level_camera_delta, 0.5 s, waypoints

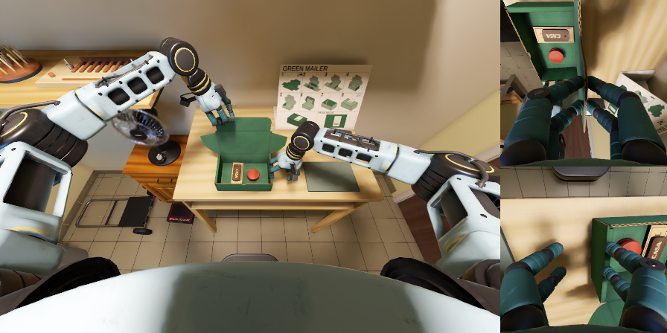R 121 579 329, -18 98 0, -98 -18 2, 50, tips 18 -33 131, 19 34 131, -19 33 131, -19 -33 131. L -79 392 431, 37 92 10, 1 -12 99, 0, tips 19 8 130, 19 -6 130, -19 -5 131, -19 9 131. Base. Head 0 58. Camera 1524, 0 85 53, 100 0 0

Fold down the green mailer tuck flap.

R500504500500500499499t501501500i500499500m500499500r500500500 L499518460589501499501t500481489i500530480m500530479r500467477 B500500500
